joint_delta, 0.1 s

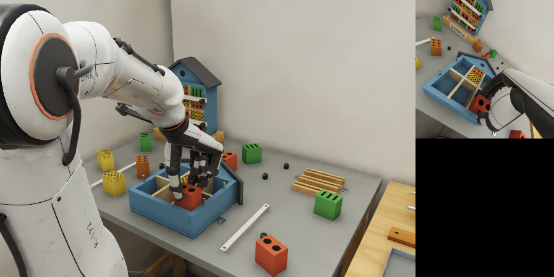R joints -38 -20 133 -32 48 26, 402 233 930, -11 -2 -99, 97 19 -11, 36, tips 21 38 176, 33 95 178, 8 95 177, -15 61 79, -31 60 73. Torso joints 392. Base. Camera -73 -354 1384, 63 67 -39, 73 -69 -2

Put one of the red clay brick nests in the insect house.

R498501507498492510485t501512497i499493498m500493498r500500500l501500500 B500500500
